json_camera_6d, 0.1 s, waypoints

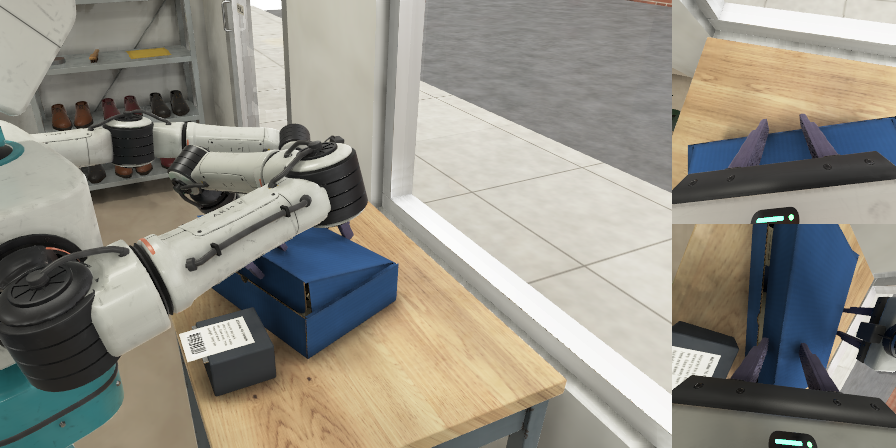R -129 64 1051, 36 58 73, 61 -74 28, 58. L 2 11 1246, 31 64 70, 70 34 -63, 58. Base. Camera 1513, 0 -87 -49
{"right": {"position": [-0.129, 0.064, 1.051], "rotation": [-0.706, -0.345, 0.618, 0.609, -0.741, 0.282], "gripper": 0.058}, "left": {"position": [0.002, 0.011, 1.246], "rotation": [0.641, -0.688, 0.341, 0.701, 0.342, -0.626], "gripper": 0.058}, "base": [0.000, 0.000, 0.000]}

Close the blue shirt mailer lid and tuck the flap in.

{"right": {"position": [-0.131, 0.077, 1.055], "rotation": [-0.705, -0.345, 0.620, 0.605, -0.749, 0.272], "gripper": 0.056}, "left": {"position": [0.001, 0.014, 1.246], "rotation": [0.645, -0.682, 0.346, 0.700, 0.344, -0.626], "gripper": 0.059}, "base": [-0.001, 0.000, -0.001]}
